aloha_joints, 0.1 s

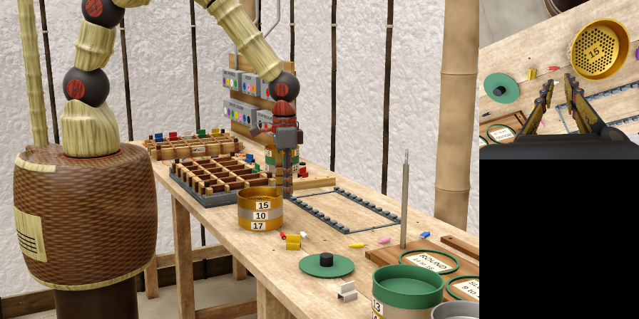R joints 58 18 37 88 1 36 -18, 333 -475 132, 1 0 -100, 65 76 1, 24. Torso joints 302. Base. Camera -814 -1468 605, 68 69 -25, 71 -71 -3
[1.010, 0.322, 0.643, 1.537, 0.016, 0.635, -0.318, 0.18, 0.302, 0.000, 0.000, 0.000]

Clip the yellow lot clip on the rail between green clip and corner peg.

[1.116, 0.392, 0.623, 1.464, 0.006, 0.652, -0.207, 0.18, 0.302, 0.000, 0.000, 0.000]
